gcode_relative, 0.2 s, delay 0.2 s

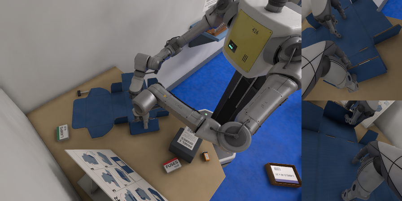R 630 -70 18, 0 0 -100, 60 80 0, 51, tips 11 5 134, 16 97 135, 7 47 80, -11 44 71. L 647 128 51, -4 33 -94, -10 94 33, 0, tips 18 -38 122, 21 -55 118, 7 -49 67, -11 -47 60. Base. Camera 776 581 814, -21 -60 -77, -96 28 4

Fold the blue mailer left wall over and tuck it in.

T1 G91 G1 X0.0 Y0.0 Z0.0 A0.0 B0.0 C0.0 S34.7
T2 G91 G1 X-0.5 Y-7.3 Z24.9 A0.2 B-0.1 C0.2 S0.0
T2 M100 (thumb) 0.2 -1.2 0.3
T2 M100 (index) 0.8 1.5 -1.3
